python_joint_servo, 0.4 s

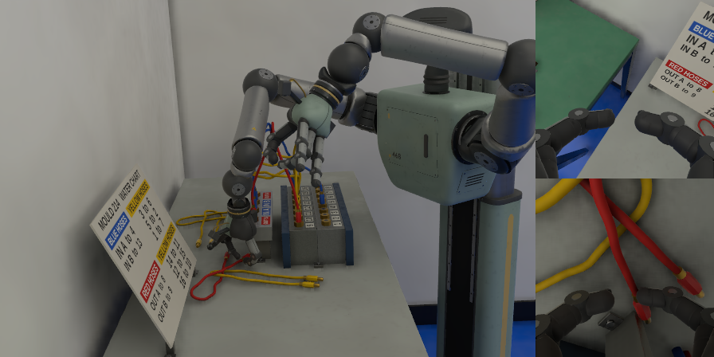R joints 112 19 -128 91 -69 20 -129, 553 -181 14, -6 -16 -99, 28 -95 13, 19, tips 0 -18 129, 23 103 129, 0 18 131, -23 103 129. L joints 143 41 -114 95 -71 4 -127, 676 259 401, 70 0 -71, 0 -100 1, 17, tips 0 18 129, 23 -103 129, 0 -16 131, -23 -101 131. Torso joints 621. Base. Camera 1209 1244 726, -44 -85 -30, -88 48 -5
right.servo_j([1.955, 0.325, -2.241, 1.591, -1.201, 0.353, -2.246])
right.gripper.move(0.019)
right.move_thumb(0.000, -0.018, 0.129)
right.move_index(0.023, 0.103, 0.129)
right.move_middle(0.000, 0.018, 0.131)
right.move_ring(-0.023, 0.103, 0.129)
left.servo_j([2.490, 0.723, -1.989, 1.657, -1.232, 0.073, -2.210])
left.gripper.move(0.017)
left.move_thumb(0.000, 0.018, 0.129)
left.move_index(0.023, -0.103, 0.129)
left.move_middle(0.000, -0.016, 0.131)
left.move_ring(-0.023, -0.101, 0.131)
torso.move(0.621)
base.move(0.000, 0.000, 0.000)

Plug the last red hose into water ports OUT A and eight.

right.servo_j([2.064, 0.337, -2.205, 1.605, -1.284, 0.445, -2.279])
right.gripper.move(0.018)
right.move_thumb(0.000, -0.019, 0.129)
right.move_middle(0.000, 0.017, 0.130)
left.servo_j([2.489, 0.722, -1.990, 1.655, -1.231, 0.073, -2.210])
left.gripper.move(0.018)
left.move_index(0.023, -0.102, 0.130)
left.move_ring(-0.023, -0.103, 0.128)
